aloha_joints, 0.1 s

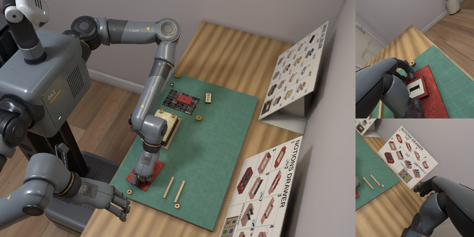R joints 6 75 28 119 -95 90 -169, 439 -302 305, -1 0 -100, 97 25 0, 96, tips 17 -13 122, 29 106 123, 6 107 125, -18 107 121. L joints 78 47 -98 119 71 -30 6, 422 -68 21, 0 1 -100, -4 100 1, 23, tips 17 -19 108, 26 -74 108, 6 -44 65, -13 -41 58. Torso joints 637. Base. Camera 760 -568 1205, -22 55 -81, 93 38 0
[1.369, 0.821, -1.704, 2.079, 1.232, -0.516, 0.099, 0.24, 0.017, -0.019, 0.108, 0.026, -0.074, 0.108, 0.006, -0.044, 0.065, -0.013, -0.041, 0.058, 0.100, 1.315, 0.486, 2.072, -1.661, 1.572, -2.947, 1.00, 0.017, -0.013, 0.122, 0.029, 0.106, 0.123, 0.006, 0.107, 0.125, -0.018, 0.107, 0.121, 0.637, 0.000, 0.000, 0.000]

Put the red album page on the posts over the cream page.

[1.407, 0.884, -1.679, 2.136, 1.291, -0.537, 0.083, 0.09, 0.018, -0.026, 0.106, 0.026, -0.068, 0.107, 0.006, -0.044, 0.064, -0.013, -0.042, 0.057, 0.100, 1.315, 0.487, 2.074, -1.661, 1.573, -2.945, 1.00, 0.017, -0.013, 0.122, 0.029, 0.106, 0.124, 0.006, 0.107, 0.125, -0.018, 0.107, 0.121, 0.638, 0.000, 0.000, 0.000]
